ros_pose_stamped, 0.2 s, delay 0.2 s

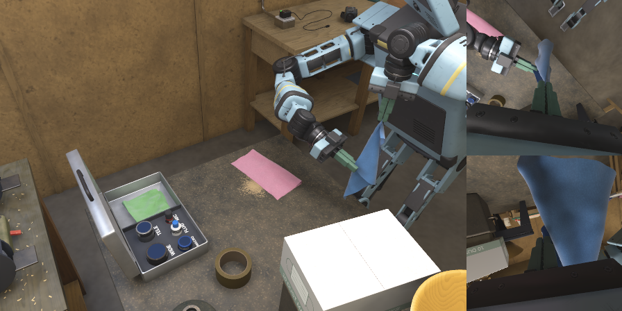R 444 108 195, -24 93 -26, -97 -25 1, 2. L 401 122 366, 1 -1 -100, -55 83 -1, 1. Base. Camera 1155 638 930, -38 -66 -65, -87 50 0
right_pose: {position: {x: 0.4441, y: 0.1079, z: 0.1950}, orientation: {x: -0.625, y: 0.489, z: 0.484, w: 0.369}}
right_gripper: {position: 0.0018}
left_pose: {position: {x: 0.4009, y: 0.1222, z: 0.3663}, orientation: {x: -0.289, y: 0.957, z: -0.007, w: 0.003}}
left_gripper: {position: 0.0015}
base: {forward: 0.0000, left: 0.0000, turn_left: 0.000}

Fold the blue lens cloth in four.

right_pose: {position: {x: 0.4330, y: 0.0915, z: 0.2035}, orientation: {x: -0.648, y: 0.516, z: 0.444, w: 0.340}}
right_gripper: {position: 0.0029}
left_pose: {position: {x: 0.3890, y: 0.1340, z: 0.3701}, orientation: {x: -0.214, y: 0.977, z: -0.013, w: 0.006}}
left_gripper: {position: 0.0026}
